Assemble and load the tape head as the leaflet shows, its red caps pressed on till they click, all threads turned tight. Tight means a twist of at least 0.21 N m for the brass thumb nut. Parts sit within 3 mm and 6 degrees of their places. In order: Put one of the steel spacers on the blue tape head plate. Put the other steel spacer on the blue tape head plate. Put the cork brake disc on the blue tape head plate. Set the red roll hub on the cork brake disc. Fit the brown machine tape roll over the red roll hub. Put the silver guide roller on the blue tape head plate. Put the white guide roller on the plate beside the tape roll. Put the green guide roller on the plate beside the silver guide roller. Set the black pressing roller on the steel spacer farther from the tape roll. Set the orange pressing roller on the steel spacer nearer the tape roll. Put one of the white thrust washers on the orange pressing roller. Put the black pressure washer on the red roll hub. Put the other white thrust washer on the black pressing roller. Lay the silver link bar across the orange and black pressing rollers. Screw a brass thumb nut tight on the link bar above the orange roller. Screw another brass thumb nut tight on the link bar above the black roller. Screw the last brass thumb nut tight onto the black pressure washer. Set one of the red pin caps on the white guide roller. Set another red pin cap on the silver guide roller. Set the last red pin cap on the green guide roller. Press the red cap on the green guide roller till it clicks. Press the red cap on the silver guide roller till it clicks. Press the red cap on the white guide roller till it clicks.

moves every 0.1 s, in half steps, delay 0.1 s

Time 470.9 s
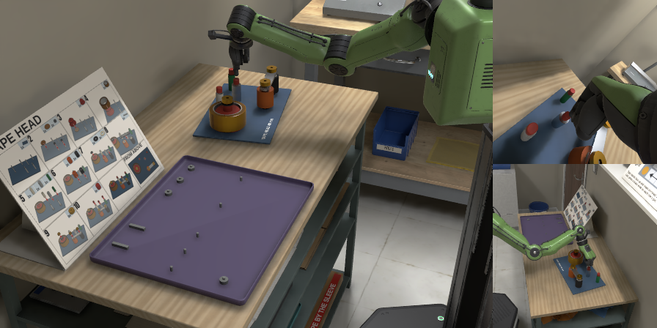C532 R491706699500600500497500600000t521544580i517547624m506544574r490540566e563677660

R500516500500498500500
R500520500
R502524499500498500500
R502530499i500502501
R502536499499498498500
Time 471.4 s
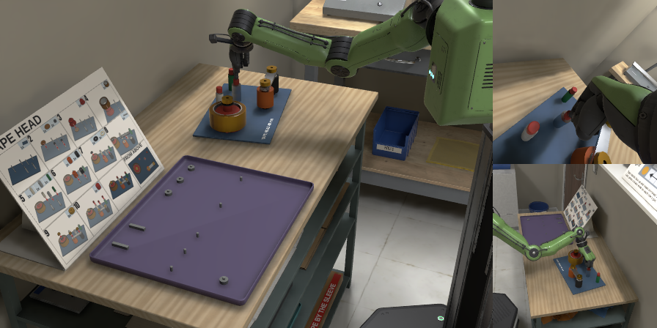C532 R491708699499600501496499600000t521544580i518545624m506544574r490540566e564678660

R502544499
R501544497i499505502
hold
Ri499507502
Ri499506502
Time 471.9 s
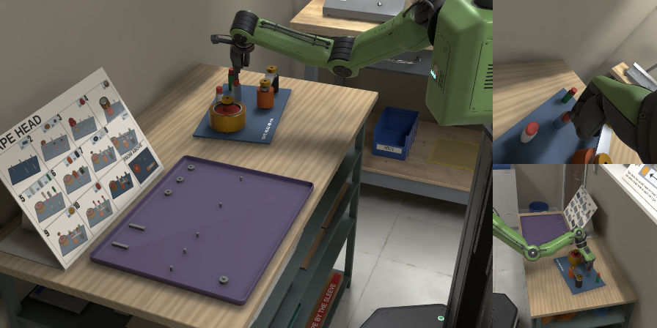C532 R491708700497600502495498600000t521544580i518544623m506544574r490540566e564678660

R501542497
R501534497i499506502
R501524497i499507502
R500504500498502494500
R499484498i499507502
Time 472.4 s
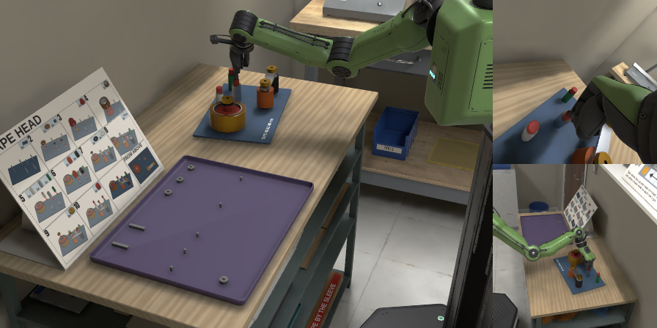C532 R491708699499600501496499600000t521544580i517547624m506544574r490540566e564678660

R493462494499498498500i498508502
R490448485499492498500i499503501
R478462472500480500500i500499500
R467484461500472500500
R461500455500468500500
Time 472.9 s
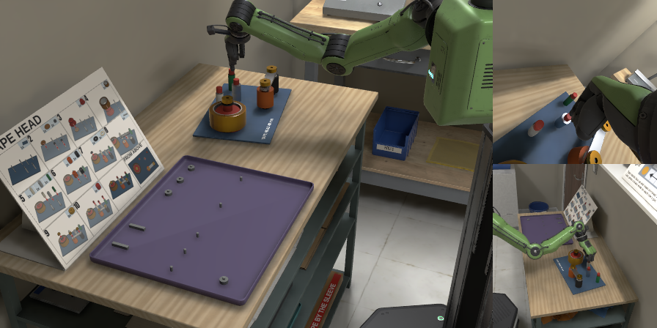C532 R485699693500600500480500598000t521544580i517548625m506544574r490540566e561676658

R461506455500468500500
R468512463500474500500
R477514475500484500500
R489516487500492500500
R494512496
